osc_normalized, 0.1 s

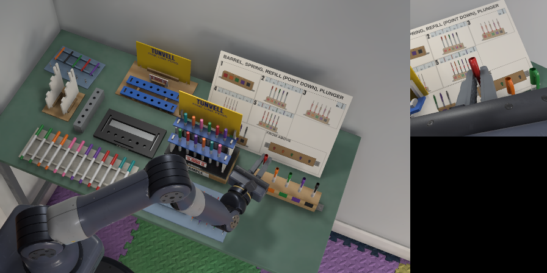R 563 -424 160, 98 -18 -1, -18 -98 0, 9. Base. Camera -286 -540 1689, 48 17 -86, 41 -91 4

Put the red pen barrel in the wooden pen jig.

[0.000, 0.000, -0.013, 0.000, 0.000, 0.000, 1.00, 0.000, 0.000, 0.000]
